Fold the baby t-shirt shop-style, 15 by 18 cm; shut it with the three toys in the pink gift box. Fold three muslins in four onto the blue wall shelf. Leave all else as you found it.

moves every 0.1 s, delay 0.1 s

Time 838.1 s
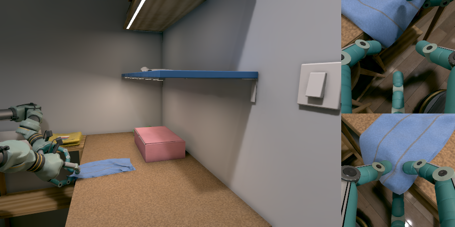C510 R407594439537557573564541435022t500480646i516510646m483509646e381539329 L382597460572558462486459410055t500536647i531482647m469482647e304553542

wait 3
R499499499i499499500m501499500
R499500499t500505498i494496497m506496497
R498501498t500503500i497498500m503498500
R498501498t500504499i495497498m505497498
R498501497t500509496i488493494m512493494
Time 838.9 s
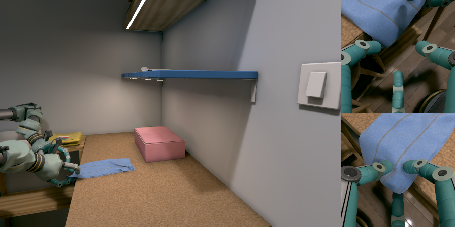C510 R407594439537557573564541435017t500483646i514508646m486508646e381539328 L382597460572558462486459410055t500536647i531482647m469482647e304553542

R498501497t500503501i497499501m503499501
Rt500501502
R498500498t500499502i501501503m499501503
R498500499
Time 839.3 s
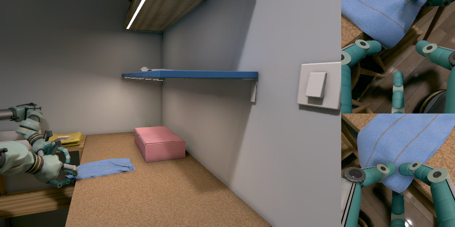C510 R407595438538557573564541435008t500487646i510506646m490506646e381540328 L382597460572558462486459410055t500536647i531482647m469482647e304553542

Rt500508497i491494495m510495495
R498499499t500502500i498499500m502499500
Rt500503501i497499501m503498501
Rt500503501m498501501
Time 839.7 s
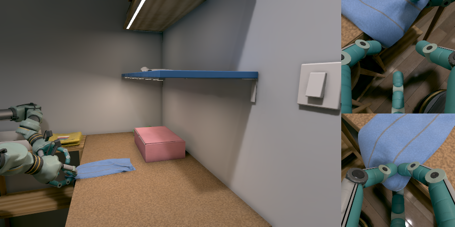C510 R406595437537557573564541435002t500490645i508503645m492504646e381540327 L382597460572558462486459410055t500536647i531482647m469482647e304553542

Rt500504500i496498500m499501500
Rt500506500i495497500
Rt500506500i495497500
Rt500506499i494497499
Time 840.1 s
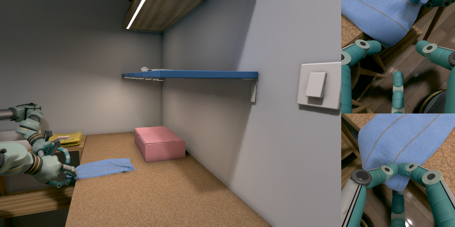C510 R406595437537557573564541435001t500493647i506503647m490506647e381540327 L382597460572558462486459410055t500536647i531482647m469482647e304553542

Rt500506497i492495496m506496497
Rt500515491i481488486m518489489
R499499500t500523485i471482475m527484480
Rt500525482i469481471m530482476
